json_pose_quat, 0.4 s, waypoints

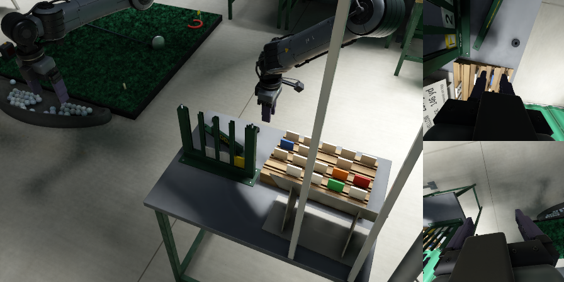R 501 -405 357, 0 0 -100, 0 -100 0, 94. L 155 156 174, 0 0 -100, -100 2 0, 32. Base. Camera 1054 428 1022, -61 -34 -72, -43 90 -6
{"right": {"position": [0.501, -0.405, 0.357], "rotation": [0.000, -1.000, 0.000, 0.000], "gripper": 0.094}, "left": {"position": [0.155, 0.156, 0.174], "rotation": [0.000, -0.699, 0.715, 0.001], "gripper": 0.032}, "base": [0.000, 0.000, 0.000]}

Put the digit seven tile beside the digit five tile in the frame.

{"left": {"position": [0.086, 0.232, 0.084], "rotation": [0.001, -0.691, 0.723, -0.001]}}
